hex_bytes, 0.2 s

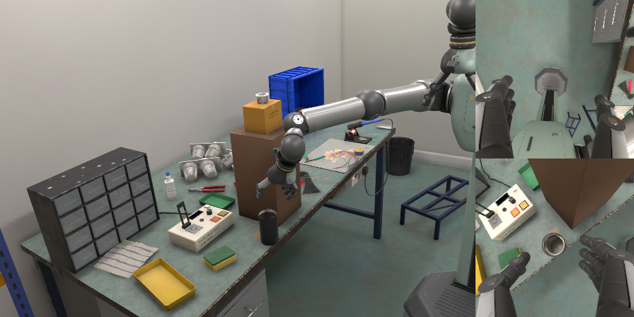R 54 666 1220, -26 86 44, 94 12 33, 81, tips 0 -50 145, 23 48 147, 0 48 147, -23 48 147. L 542 354 1045, 0 100 0, -72 0 70, 126, tips 0 76 145, 23 -74 147, 0 -74 147, -23 -74 147. Camera 870, -4 40 92, 99 10 0

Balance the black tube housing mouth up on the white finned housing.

7A47FA8E28098177F45AB800800800800800800800800800800800800800801800800800800000800800800800800800800800800800800800
